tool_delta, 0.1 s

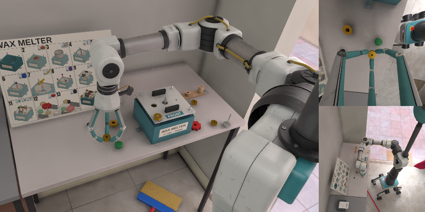R -89 703 655, 0 100 0, 13 0 -99, 23, tips 0 -17 199, 15 9 199, -17 9 199. Base. Camera 753, 8 64 77, 99 -13 0

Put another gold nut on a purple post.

R531462457500500495485t500507498i490493496m511494496 B500500500
